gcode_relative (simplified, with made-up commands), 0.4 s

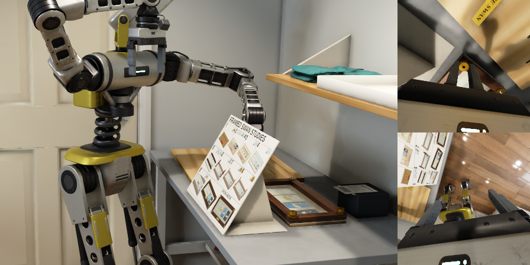R 303 -157 435, 0 0 -100, 0 -100 0, 110. L 413 268 53, 0 0 -100, 19 98 0, 22. Base. Camera 1465 -1404 600, -60 77 -20, 79 62 3

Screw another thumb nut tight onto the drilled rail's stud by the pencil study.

T2 G91 G1 X0.6 Y0.4 Z-1.1 A0.0 B-0.1 C-0.7 S36.9
